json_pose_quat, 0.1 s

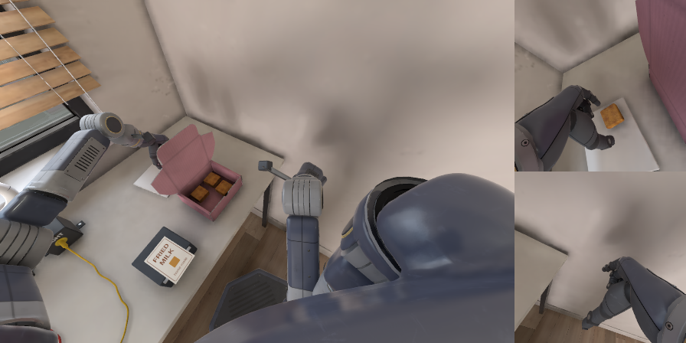R 327 -266 136, 22 -5 -97, 50 -85 16, 72, tips 15 -12 123, 16 105 124, 6 44 75, -10 40 66, -22 39 60. L 647 122 91, -13 3 -99, -77 63 12, 46, tips 15 -5 125, 15 -88 126, 6 -44 74, -10 -40 66, -21 -39 60. Base. Camera 101 -28 606, 55 -23 -80, -39 -92 0
{"right": {"position": [0.327, -0.266, 0.136], "rotation": [0.056, 0.956, 0.268, 0.101], "gripper": 0.072, "thumb": [0.015, -0.012, 0.123], "index": [0.016, 0.105, 0.124], "middle": [0.006, 0.044, 0.075], "ring": [-0.010, 0.040, 0.066], "little": [-0.022, 0.039, 0.060]}, "left": {"position": [0.647, 0.122, 0.091], "rotation": [0.054, 0.429, -0.901, -0.043], "gripper": 0.046, "thumb": [0.015, -0.005, 0.125], "index": [0.015, -0.088, 0.126], "middle": [0.006, -0.044, 0.074], "ring": [-0.010, -0.040, 0.066], "little": [-0.021, -0.039, 0.060]}, "base": [0.000, 0.000, 0.000]}

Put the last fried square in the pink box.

{"right": {"position": [0.327, -0.267, 0.136], "rotation": [0.056, 0.956, 0.268, 0.102], "index": [0.016, 0.106, 0.124], "middle": [0.006, 0.043, 0.075], "ring": [-0.010, 0.040, 0.067], "little": [-0.021, 0.039, 0.060]}, "left": {"position": [0.662, 0.109, 0.089], "rotation": [0.057, 0.434, -0.898, -0.040], "ring": [-0.010, -0.041, 0.065], "little": [-0.022, -0.040, 0.059]}}
